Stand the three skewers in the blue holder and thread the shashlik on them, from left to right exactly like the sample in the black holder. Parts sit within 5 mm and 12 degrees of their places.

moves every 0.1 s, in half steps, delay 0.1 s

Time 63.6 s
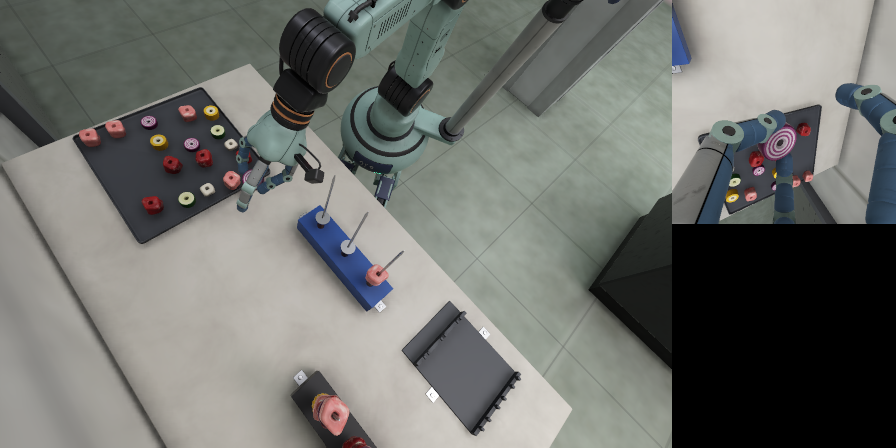C564 R488623325467590472407464491058t500493647i550529647m461523647e564565409

R609452447
R610454448500498500500
R609458451495500503500
R612470452483504511500
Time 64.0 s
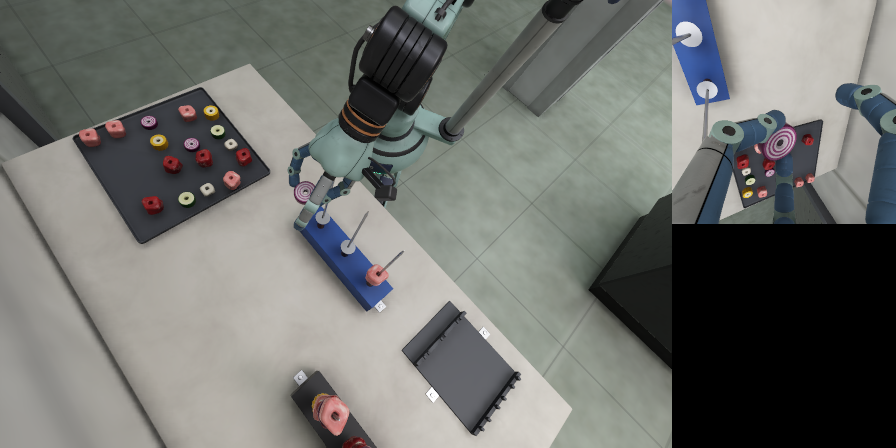C564 R512612314469591473407465490058t500493647i550529647m461523647e566565409

R614482455475508517500
R611496457480508513500
R598508459488504508500
R573514466
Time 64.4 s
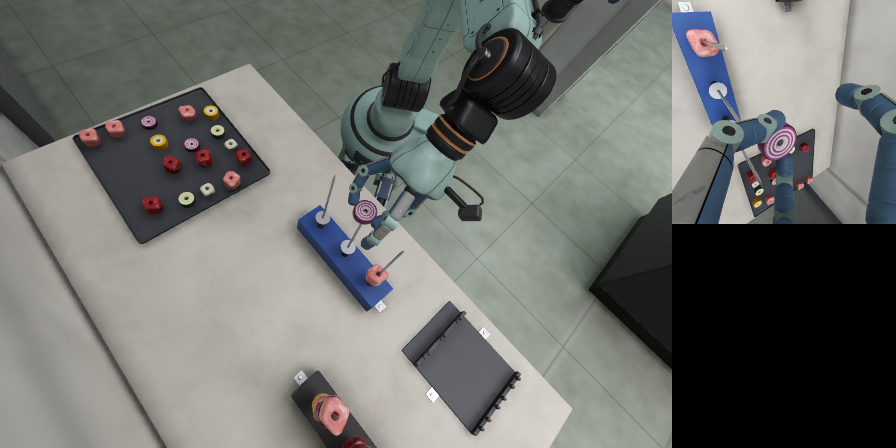C564 R536607304459583463410455500058t500493647i550529647m461523647e569564413

R549510477497500499500
R524506489
R507502496
hold
